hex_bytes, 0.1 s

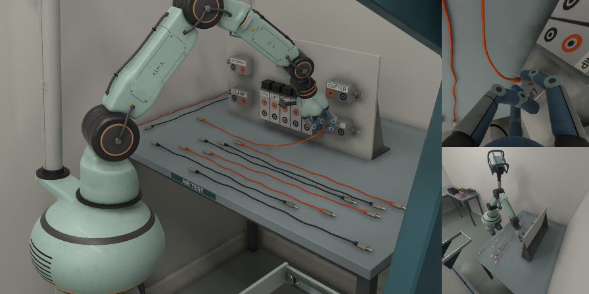R 280 686 1544, 34 91 24, 73 -41 54, 26, tips 0 28 103, 16 8 146, -15 9 147. Base. Camera 778, -2 43 90, 100 4 0

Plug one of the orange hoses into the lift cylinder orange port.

7FF7E38018078237B1D17800800800800800800800800800800800800
